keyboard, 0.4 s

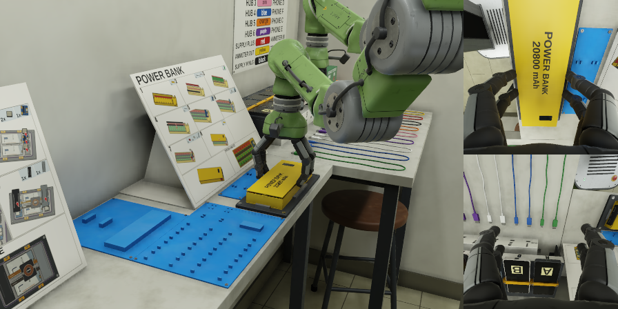R 233 276 1337, 0 100 0, -32 0 -95, 126, tips 18 -74 147, 18 74 147, -18 74 147, -18 -75 146. L 124 382 1026, 0 100 0, -91 0 41, 77, tips 18 47 147, 18 -46 147, -18 -46 147, -18 46 147. Base. Camera 420, 1 31 95, 100 -3 0

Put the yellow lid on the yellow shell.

L> z5 thumb 0 5 0 index 0 -6 0 middle 0 -6 0 ring 0 8 0
